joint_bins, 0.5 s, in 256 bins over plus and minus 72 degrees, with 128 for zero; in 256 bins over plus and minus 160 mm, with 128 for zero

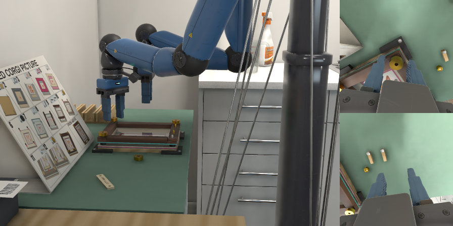R joints 5 -9 119 0 -110 -4, 371 -240 91, 0 0 -100, -1 -100 0, 42. L joints -38 20 79 0 -99 -2, 459 -78 66, 0 0 -100, -64 -77 0, 42. Torso joints 739. Base. Camera 176 1348 418, 7 -97 -23, -100 -7 0

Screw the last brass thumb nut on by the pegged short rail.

128 128 128 128 128 128 114 136 110 157 128 117 147 114 128 128 128 128
